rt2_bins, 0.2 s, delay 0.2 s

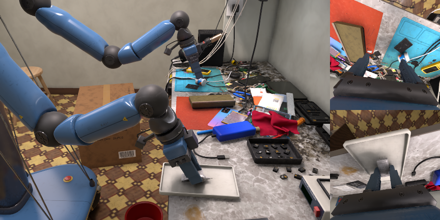R 689 -372 26, 47 -3 -88, 5 100 0, 28. L 729 180 97, 35 0 -94, -12 99 -4, 85. Camera 631 -881 474, -3 88 -47, 100 3 0

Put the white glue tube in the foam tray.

0 127 128 131 128 128 128 135 128 128 128 128 128 128 26
